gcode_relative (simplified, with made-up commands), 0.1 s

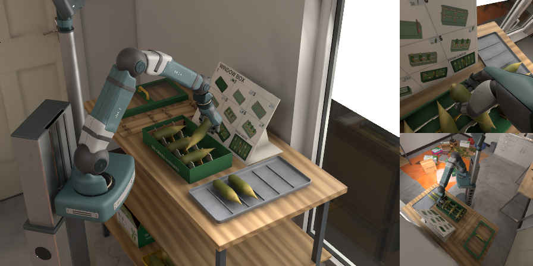R 332 495 1010, -44 41 -80, 83 -16 -54, 33, tips 15 23 124, 24 70 125, 7 72 125. Base. Camera 772 -1388 2199, -20 82 -54, 97 24 0

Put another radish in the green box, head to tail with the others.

G91 G1 X-7.0 Y1.7 Z-1.3 A-0.2 B0.2 C-1.4 S17.8
